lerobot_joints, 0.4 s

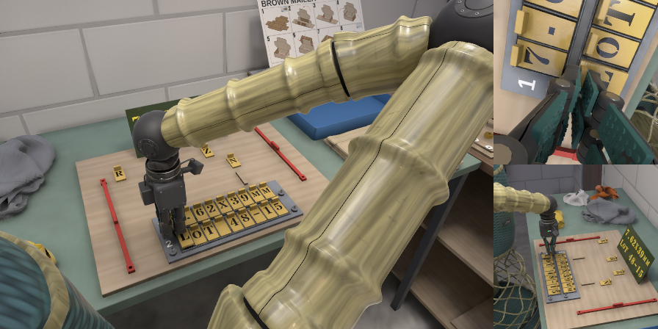R joints 130 32 58 136 -71 -62 -40, 476 -44 56, 0 0 -100, -78 -62 0, 5. Torso joints 498. Base. Camera -9 -295 632, 78 15 -61, 21 -98 2
{"j1.pos": 129.9, "j2.pos": 32.1, "j3.pos": 57.6, "j4.pos": 135.5, "j5.pos": -70.5, "j6.pos": -61.8, "j7.pos": -39.6, "grip.pos": 4, "t1.pos": 497.7, "forward.pos": 0.0, "left.pos": 0.0, "turn_left.pos": 0.0}

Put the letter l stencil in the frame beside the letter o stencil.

{"j1.pos": 129.6, "j2.pos": 31.7, "j3.pos": 57.0, "j4.pos": 135.6, "j5.pos": -71.4, "j6.pos": -61.1, "j7.pos": -38.9, "grip.pos": 0, "t1.pos": 497.8, "forward.pos": 0.0, "left.pos": 0.0, "turn_left.pos": 0.0}
